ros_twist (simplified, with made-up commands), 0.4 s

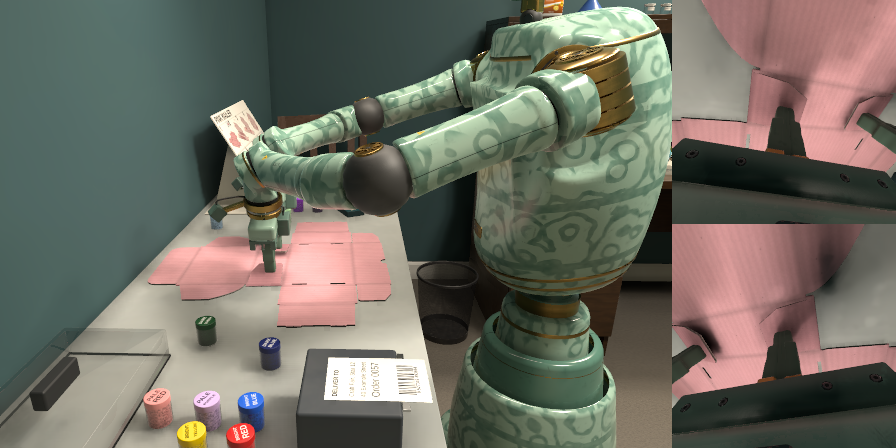R 577 -62 800, -1 20 -98, 4 -98 -20, 0. L 569 72 807, 0 -21 -98, 4 -98 21, 0. Base. Camera 396 953 1207, 5 -94 -33, -100 -4 -1

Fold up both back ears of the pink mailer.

right_twist: {linear: {x: -0.010, y: -0.039, z: 0.149}, angular: {x: -0.01, y: 0.00, z: 0.00}}
right_gripper: {position: 0.000}
left_twist: {linear: {x: 0.000, y: -0.003, z: -0.025}, angular: {x: 0.02, y: 0.00, z: 0.00}}
left_gripper: {position: 0.000}
cmd_vel: {linear: {x: 0.000, y: 0.000}, angular: {z: 0.002}}
